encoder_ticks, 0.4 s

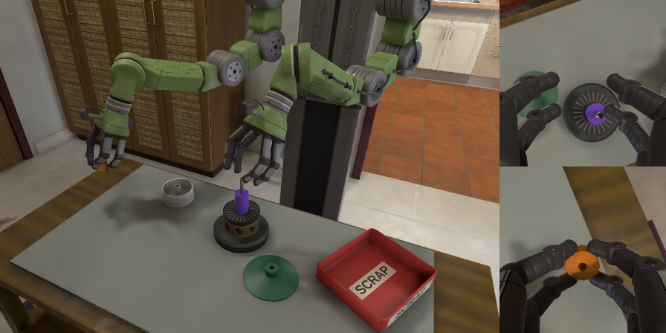R joints 24 -5 66 44 152 91 -120, 605 -434 983, 43 -20 -88, -36 -93 4, 9, tips 19 -13 145, 18 13 146, -18 14 146, -18 -14 145. L joints -24 -15 75 57 150 98 -121, 589 -25 1066, 53 -23 -82, -41 -91 -1, 46, tips 18 31 146, 18 -31 147, -18 -31 146, -18 31 147. Torso joints 789. Base. Camera 1142 232 1467, -77 -34 -54, -41 91 2
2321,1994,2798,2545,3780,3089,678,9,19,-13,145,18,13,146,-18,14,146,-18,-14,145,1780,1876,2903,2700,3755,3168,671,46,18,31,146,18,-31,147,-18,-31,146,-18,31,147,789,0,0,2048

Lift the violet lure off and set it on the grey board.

2321,1995,2798,2545,3781,3089,678,0,18,-4,142,19,0,141,-17,1,141,-17,0,140,1756,1860,2908,2713,3760,3172,668,46,18,30,146,18,-31,147,-18,-31,147,-18,31,147,789,0,0,2048
